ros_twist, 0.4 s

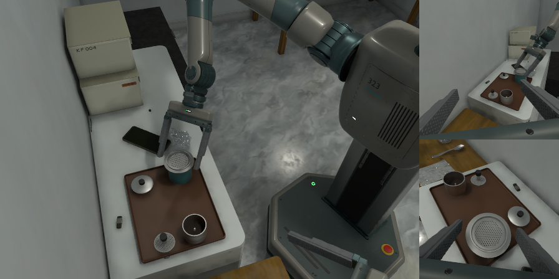R 551 -334 90, 56 33 -75, 51 -86 0, 111. L 623 119 295, 28 -91 -31, -96 -30 1, 128. Camera 862 230 913, -40 -52 -75, -80 60 1

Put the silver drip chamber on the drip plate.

right_twist: {linear: {x: -0.008, y: -0.006, z: 0.008}, angular: {x: 0.02, y: -0.04, z: -0.02}}
right_gripper: {position: 0.112}
left_twist: {linear: {x: 0.000, y: 0.000, z: 0.000}, angular: {x: 0.00, y: 0.00, z: 0.00}}
left_gripper: {position: 0.128}
